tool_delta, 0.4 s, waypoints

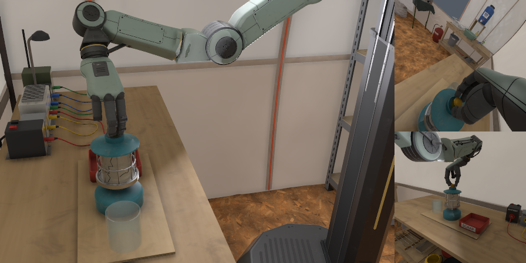R -194 456 897, 0 100 0, 36 0 -93, 22, tips 20 34 149, 31 76 150, 8 75 150, -13 51 68. Base. Camera 698, 1 46 89, 100 -2 0

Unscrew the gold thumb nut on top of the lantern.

R501500500500500561506t499496500i500505500m500505500r500499500 B500500500
